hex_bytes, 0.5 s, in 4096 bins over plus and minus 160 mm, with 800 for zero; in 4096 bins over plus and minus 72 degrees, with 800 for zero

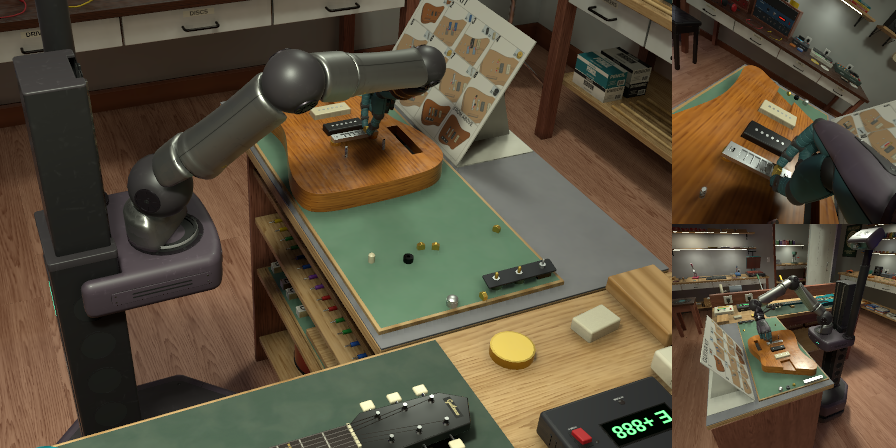R 88 887 1598, -19 98 4, -36 -11 93, 3, tips 15 33 125, 16 58 125, 6 44 69, -10 41 61, -21 40 55. Base. Camera 1831, 1 58 81, 100 -2 0

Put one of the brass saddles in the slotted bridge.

800800800800800800EDB8037938107FF86080A800800800800800800800800800800800800
